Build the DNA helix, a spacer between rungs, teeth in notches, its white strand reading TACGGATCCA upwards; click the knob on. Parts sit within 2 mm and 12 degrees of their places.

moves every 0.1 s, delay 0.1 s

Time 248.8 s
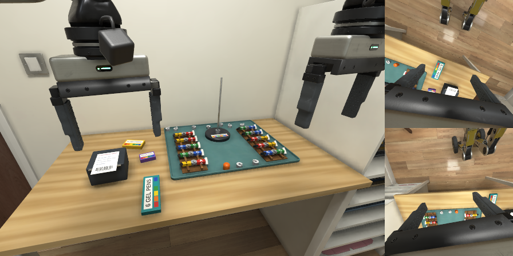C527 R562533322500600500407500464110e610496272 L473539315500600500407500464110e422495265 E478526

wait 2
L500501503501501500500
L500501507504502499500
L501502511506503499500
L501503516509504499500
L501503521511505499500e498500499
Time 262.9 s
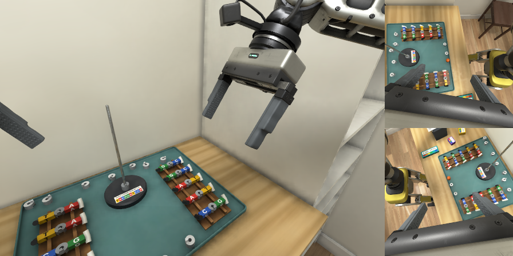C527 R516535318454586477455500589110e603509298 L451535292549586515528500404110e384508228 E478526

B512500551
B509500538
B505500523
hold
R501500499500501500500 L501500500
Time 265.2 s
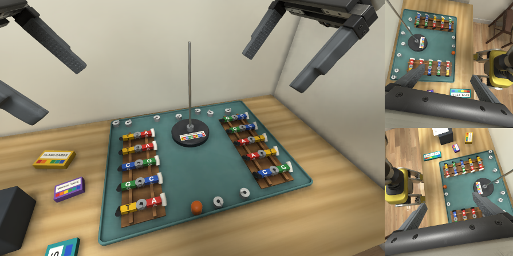C542 R531530315451586485471500596110e613504282 L463530301551586506512500401110e385503249 E488542

R502516522500509501460 L521514508500499499460
R502523531500512502460 L530519512500499499460
R502528539499515502464 L537524515500498498461
R502531543499517502500e497506508 L542525516e521495528
R502531544500517502500e496504508 L543525516501498498500e525494529
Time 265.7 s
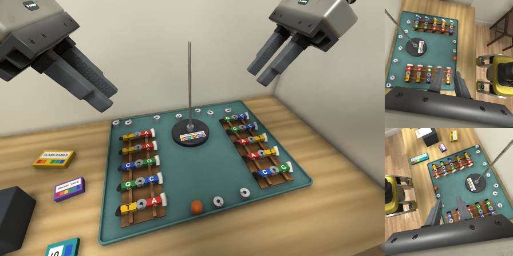C542 R532540329447584494489500599034e613507284 L475538306552585507514499401026e391502258 E488542

R503531544501517503500e495506510 L543526516501498498500e527497530
R503531544501517503500 L543526517501498498500e529500530
R503532545501518502500e494512514 L543526517501498498500e532501529
R503532545501518502500 L542526517501498498500e534503528
R503532544501518502500 L542527517500498498500e535506527
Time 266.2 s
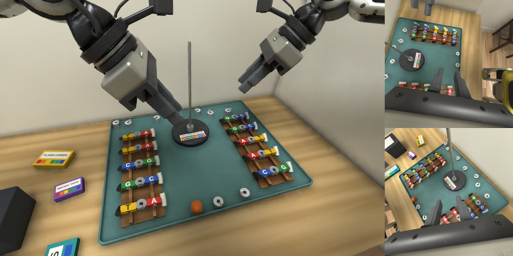C542 R533557352444582512521500598034e610511290 L499552315555583509517500401026e406500274 E488542

R503533543502517502500 L542527517500498498500
R504533543502517503500 L542527517501498498500
R504534543502518503500 L541528516501498498500
R504535542502518502500 L541529516501498498500
R503536540502518502500e482517518 L540530517501498498500
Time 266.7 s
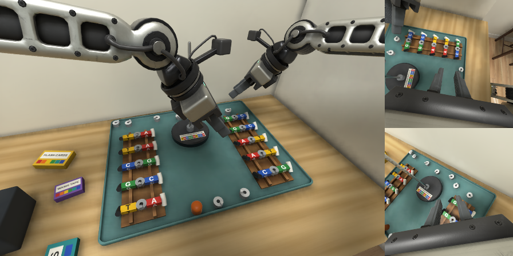C542 R536575376447579531551500586034e603517300 L522567323557582511520499402026e427506288 E488542

R503536537502517502500e482520517 L539531516501498498500
R503533530502514501500 L538532516501498498500
R502529522502511501500 L535533515501498498500
R501522512501507501500 L528532512501498499500
R500514505 L520528509501498499500
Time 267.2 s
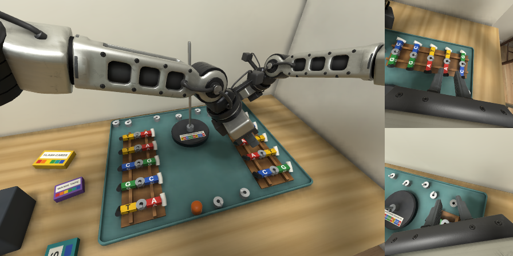C542 R538594393456577546573500569034e594526308 L543585331559579513523499403026e448519295 E488542

R500506502 L511521505
L504514503
L500507502
L500502500
hold
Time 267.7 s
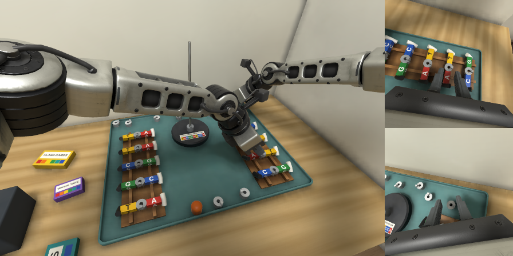C542 R538598395457577548574500567034e592528309 L549595334560579515524500403026e455527296 E488542

hold
L500507500
L500514501
L500515501
L500512500
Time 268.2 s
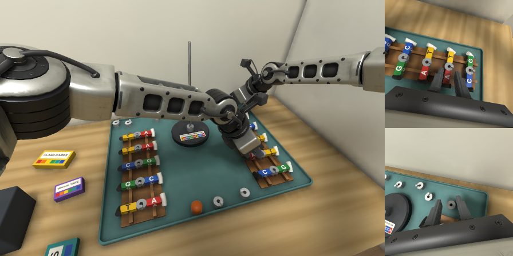C542 R538598395457577548574500567034e592528309 L549598334560579515524500403026e455529296 E488542

L500509499
L499505500
L499502501
hold
hold
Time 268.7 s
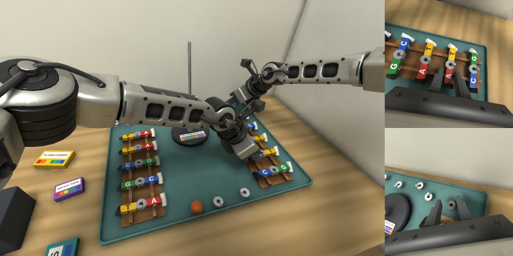C542 R538598395457577548574500567034e592528309 L549602334560579515524500403026e456531296 E488542

L500500500500500500474
hold
hold
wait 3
L500499500
L500495500
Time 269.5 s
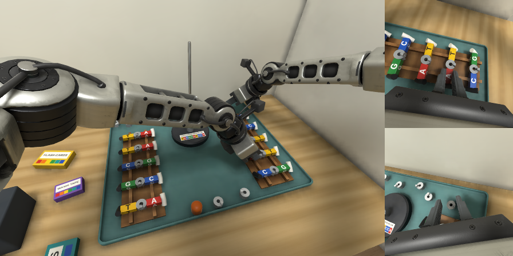C542 R538598395457577548574500567034e592528309 L549602334560579515524500403015e456531296 E488542

L500488500
L497476500
L493466501
L486460504e484475498
L480457506e479473496
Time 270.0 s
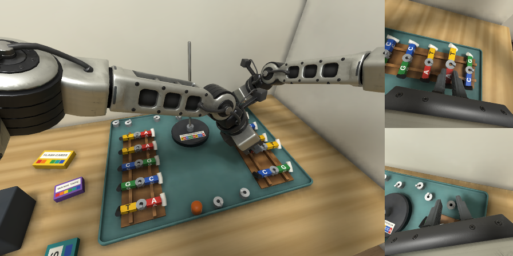C542 R538598395457577548574500567034e592528309 L547592334560579515524500403015e453525296 E488542

L476456507e476478496
L474457507e475481495
L473458508
L472459508500499500500
L471460509
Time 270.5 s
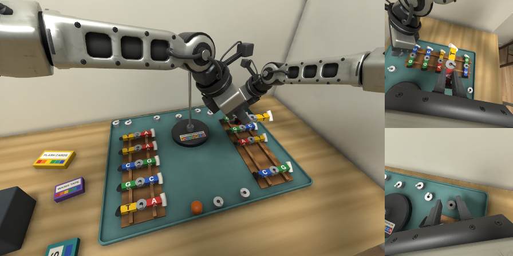C542 R538598395457577548574500567034e592528309 L534569338560579515524500403015e440513293 E488542

L471460510
L470460511
L469461512
L469462513
L469463514
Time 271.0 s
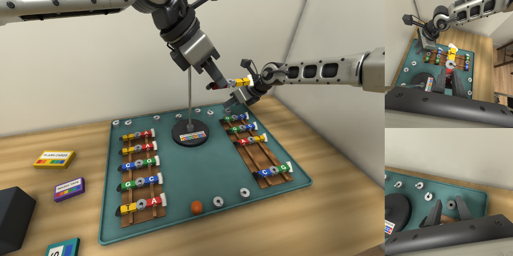C542 R538598395457577548574500567034e592528309 L518547344560579516525500403015e430507289 E488542

L468465515
L468468517
L473475518
L479483518500499500500
L486493515
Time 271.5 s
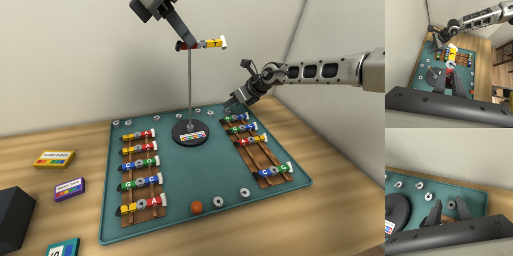C542 R538598395457577548574500567034e593528309 L501529352560579516525500403015e427504287 E488542

L492499511
L497501506
hold
hold
R500507500 L499500507
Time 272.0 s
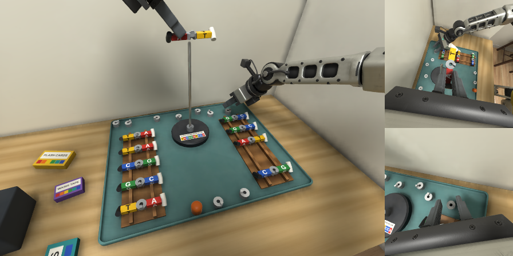C542 R538598395457577548574500567034e592528309 L497527357560579516526500403015e430504288 E488542

R500515500 L497500514500499501500
R500517501 L498503513
R500513500 L498504509
R499508500 L498505504
R499505500 L500505501
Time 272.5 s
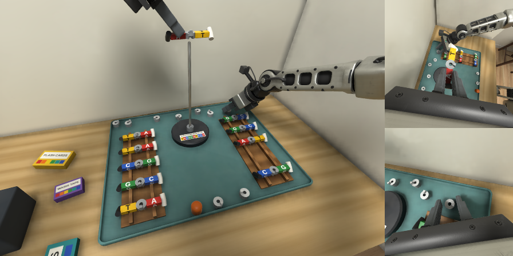C542 R538604395457577548574500567034e591532310 L496528362559579517527500404015e436506290 E488542

L500507500
R500500500500500500466 L500508500
L500512500
L500517500
L500525500
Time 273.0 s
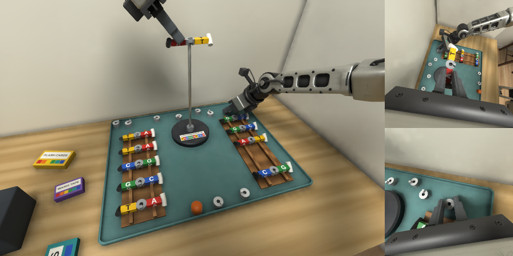C542 R538605395457577548574500567023e591533310 L496533362559579517527500404015e434508290 E488542

L500532500
R500497500 L500539500e489514502
R500492500 L500544500e489517502
R500485500 L500546500e491518503
R500482500 L500547500
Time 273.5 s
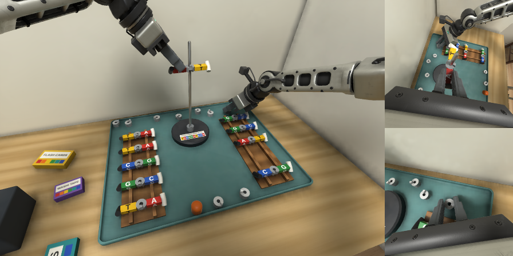C542 R538603395457577548574500567023e591531310 L496551362559579517527500404015e428515291 E488542

R501485500 L500547500
R501490500 L500547500
R500494500 L500547500
L500546500
L500541500
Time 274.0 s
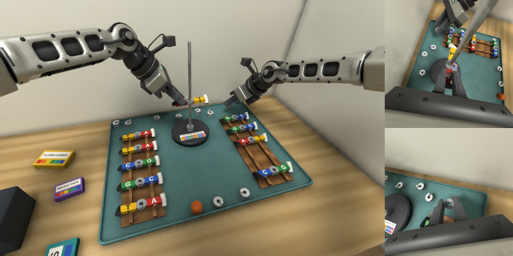C542 R538596395457577548574500567023e593528309 L496576362559579516527500404015e425527293 E488542

L500535500
L500527500
L500520500
L500513500
L500509500
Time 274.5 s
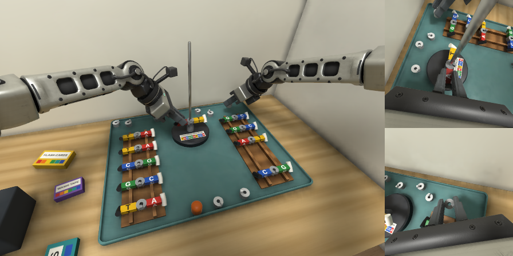C542 R538596395457577548574500567023e593528309 L496594362559579517527500404015e426537293 E488542

L500506500
L500504500
L500502500
hold
hold
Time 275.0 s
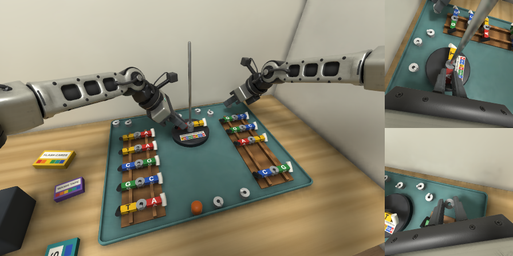C542 R538596395457577548574500567023e593528309 L496597362559579517527500404015e426539293 E488542

R500495500500502500500 L500500500499500500511
R499487500500504500500 L499500500
R495475498500507500500e501482497 L497496499
R493466495500511500500e502477495 L493491498
R490459492500514500500e502475493 L487485497
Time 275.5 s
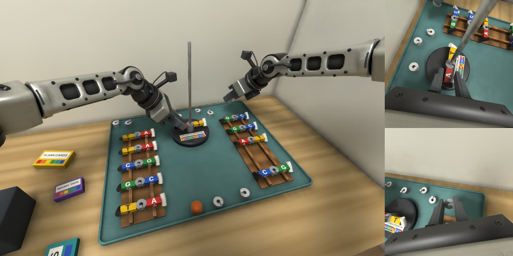C542 R536589394461577551579500561023e593523308 L495596362559579516527499404026e426539293 E488542

R487456490500515500500e501479494 L482483496500500501500
R484454489500515500500e500484495 L472486494500501502500
R484454488500516500500e494481497 L463491493499501503500
R483455487500516500500e488475498 L456497492499501504500
R482455487500516500500e483472498 L453499491499501504500
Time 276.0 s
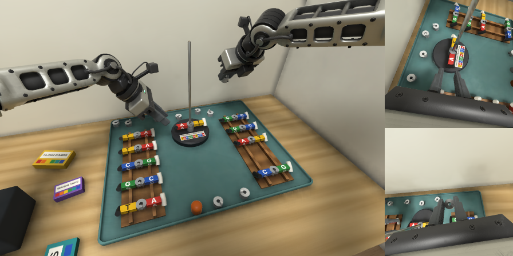C542 R529565388477576560593500536023e593511305 L480589359556581515526500403026e416533289 E488542

R481457486499516500500e479472497 L452503491499501504500
R480457485499516500500e476472497 L453506492499501503500
R479458484500516500500e474473496 L460507494499501503500
R479459484500515500500e471474495 L469509495499501503500
R478462483500515500500 L481510497
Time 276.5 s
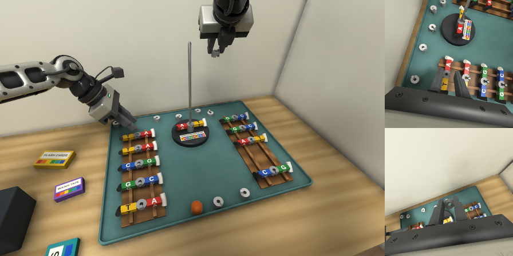C542 R518541380496576564600500507023e581496304 L457592355551585513524500403026e403532282 E488542

R476464482500515500500 L490508498
R477472482500512500500 L497505499
R479481484500509500500
R485491488500506500500 L500500501
R490497493
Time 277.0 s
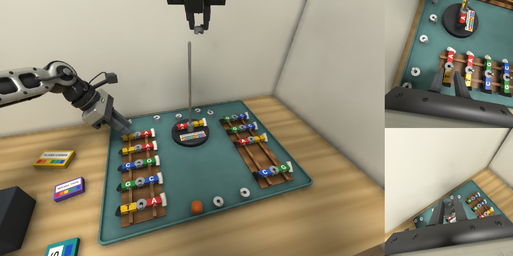C542 R506526371510577564599500485023e565486301 L453595354550586513524500403026e401534281 E488542

R495500497
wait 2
R500500500
R499500499 L501501500
R496501494 L501508500
R493502489 L500515499
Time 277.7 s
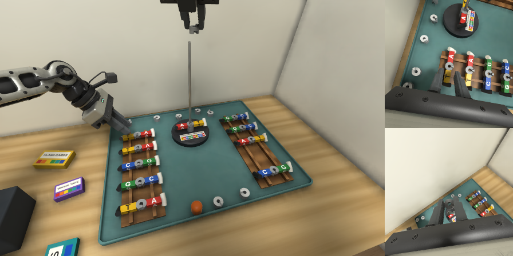C542 R504526369511577563599500484023e562485300 L453595355550586513524500403026e402534281 E488542

R493503490 L499516499499499500500
R495504493 L500512500
R497505496 L501508500
R499506499 L500506500
R500508500
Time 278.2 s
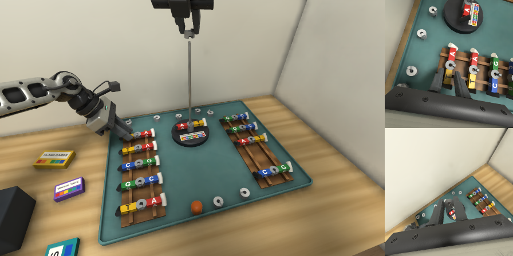C542 R501528365510577564599500484023e561484300 L453601354550586512525499403026e402537281 E488542

R501510501 L500501500501500500474
R500513500
R500519500
R500528500
R500536500e499508506
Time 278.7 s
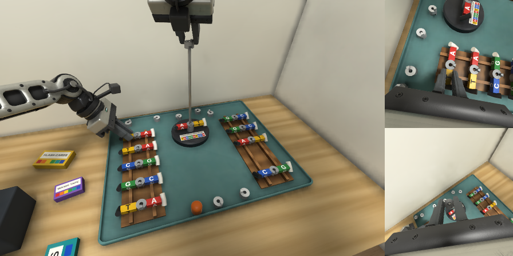C542 R501534365511576564599500484023e561486301 L453602354550586513525500403015e402538281 E488542

R500544500e497510508 L500496500
R500550500e496514511 L500491500
R500553500e495517513 L500486501
R500553500e493519513 L500483500
R500552500 L500484500
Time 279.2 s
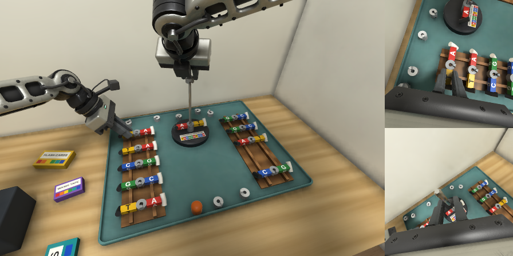C542 R502559365511577563599500484023e560493307 L453599354550586513525500403015e402536281 E488542

R500551500e494528515 L500488500
R500547500e497532515 L500494500499500500500
R500540500
R500530500
R500522500e499517506
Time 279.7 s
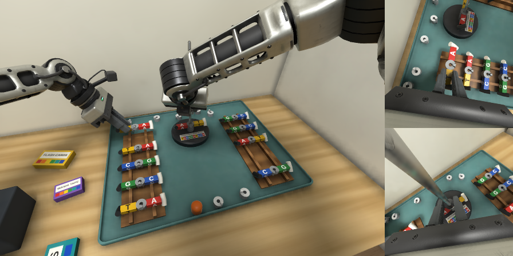C542 R502585365511577563599500484023e556507314 L453594354550586512525500403015e401533281 E488542

R500515500e503515505
R500510500e503513504
R500506500
R500505500
hold
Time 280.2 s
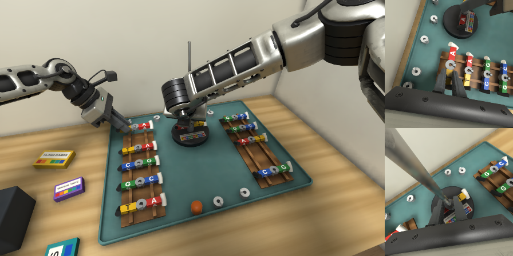C542 R502593365511577563599500484023e557515316 L453594354550586513525500403015e401533281 E488542

hold
hold
R500500500500500500512 L501494500500499500500
R500499499 L502486501500497500500e499487498
R500497496 L506474501500494500500e498481497
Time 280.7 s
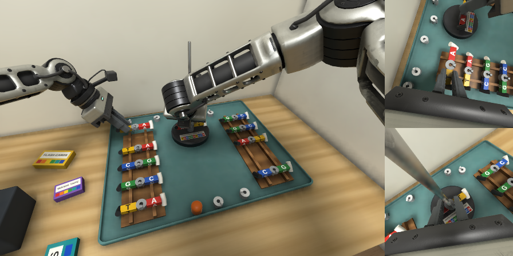C542 R502593365511577563599500484035e556515316 L453593354550586513525499403015e401533281 E488542

R499494492 L511464501500491500500e498478496
R498492486 L516456502500489500500e502473498
R500490481 L519453502500488500500
R509490481 L522452502500488500500
R519493482 L523452502500488500500
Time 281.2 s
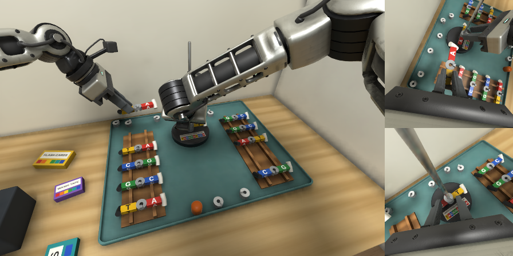C542 R501590360510576564599500484035e557512316 L460573355547586521542500409015e402520279 E488542

R531496483 L524453503500487500500
R539497483 L525454503500487500500
R543497483 L526455503500488500500
R544499483e549508489 L527455504500488500500
R543499484e554518487 L529457505500487500500e531471501
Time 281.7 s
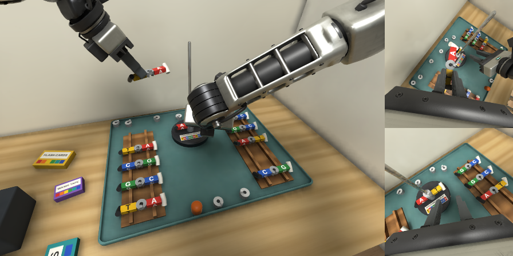C542 R518587350510576564599500484035e574508312 L473548357541586532562500421015e410504279 E488542

R541500486e549517484 L531460505500487500500
R535499488e541513482 L529468505501490500500
R528499490e534514483 L525477506501492500500
R519499493 L519487506500495500500
R511499495 L514495504
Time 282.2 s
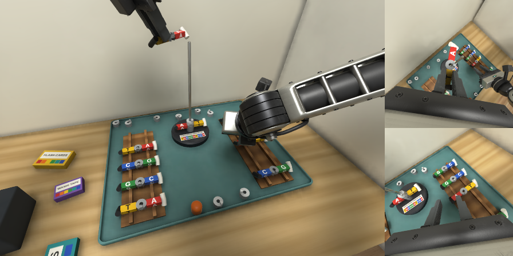C542 R538587342510577564599500484035e599517303 L488529359533586540577500436015e427493280 E488542

R504500497 L506499502
hold
hold
hold
L509502500
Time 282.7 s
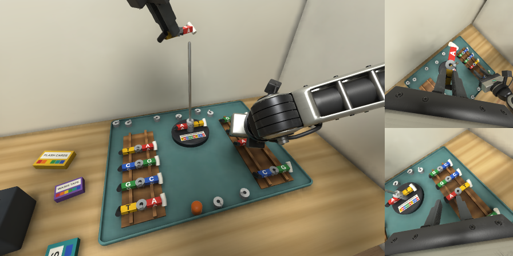C542 R541587341511576564599500484035e602518301 L492527360532586540578500437015e431492281 E488542

L517503499499501500500
L517504499
L511504499
L505505500
L501506500
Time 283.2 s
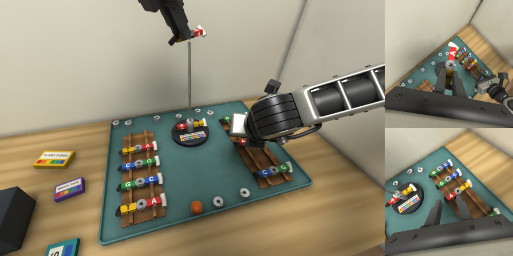C542 R541587341511577564599500484035e602518301 L498529360533586539577500436015e435493283 E488542

L500507500
L499509500
L499513500
L500518500
L500526500
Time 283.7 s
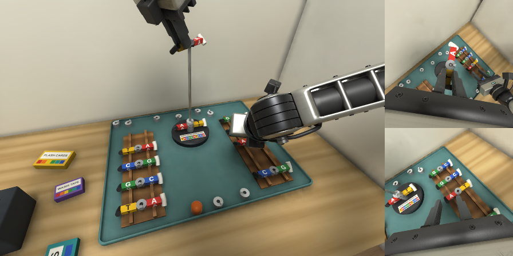C542 R541587341511577564599500484035e602518301 L498535360533586539577500436015e434494283 E488542

L500534500
L500542500
L500547500
L500550500
L499550500e500515507
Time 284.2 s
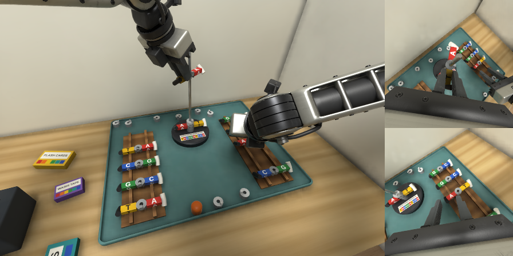C542 R541587341511577564599500484035e602518301 L498556360533586539577500436015e431500286 E488542

L500550500
L500549500
L500544500
L500537500
L500529500
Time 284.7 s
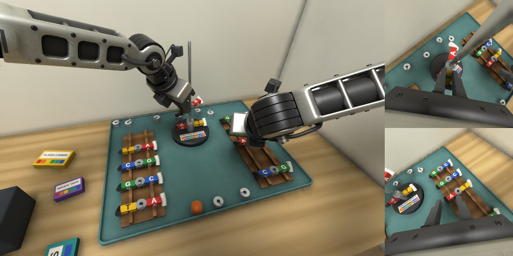C542 R541586341511576564599500484035e602518301 L498581360533586539577500436015e431509290 E488542

L500521500
L500514500
L499510500
L500506500
L500504500
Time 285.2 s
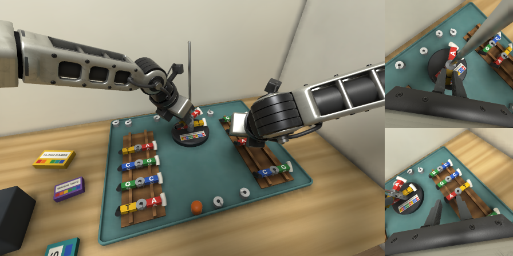C542 R541586341511577564599500484035e602518301 L498591360533586539577500436015e432515292 E488542

hold
hold
R501497506 L500501500500500501511
R501494512 L499500499
R498491515 L498495497
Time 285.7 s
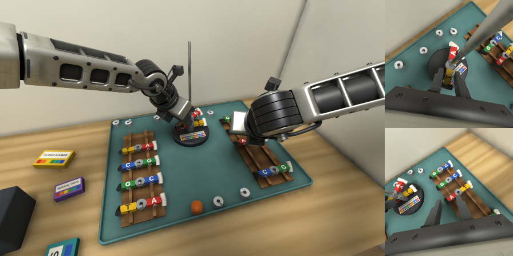C542 R541586343511576564599500484035e602517301 L498591360532586539577500436026e433515292 E488542

R493490514 L495489495
R485492504 L493485491500502500500
R477495493e478491513 L490485485500504500500
R466499484e466491519 L483489476500508500500
R458501480e456492522 L476494466500513500500
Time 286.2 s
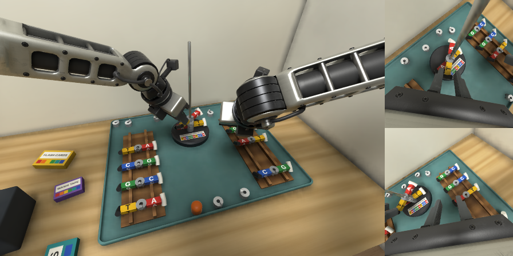C542 R533582345511576564599500484035e596515304 L494585354534586538574501433026e428510290 E488542

R452502483 L472499459500516499500
R449501489 L471502456500517499500
R449501500 L470505455499517500500
R450500511e452502509 L470507455499517500500e459509472
R454500522e459504506 L470510455500517500500
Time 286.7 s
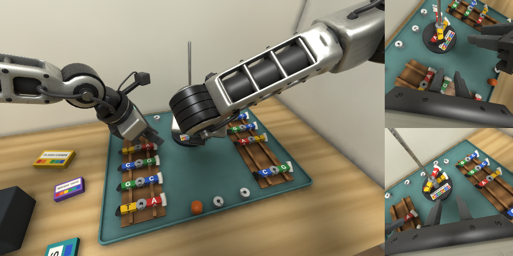C542 R507583340511577563599499484035e570513315 L479586332544586527552500414026e404510278 E488542

R459500531500501501500e464505503 L471512456500517500500
R467502539500506501500e465510502 L475515462499515500500
R474504544500511500500 L480516471499512500500
R482508547500515500500 L488515482499508500500
R490511547501517500500 L494511491
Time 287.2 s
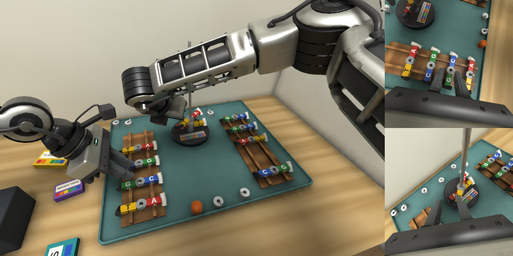C542 R488584359518577561596499472035e548518317 L465592312550586514527500404026e387517263 E488542

R498514544501517500500 L498507497500501501500
R503517541501516500500 L499502499
R508519537501512500500 L500500500
R511520532501507500500
R511518525
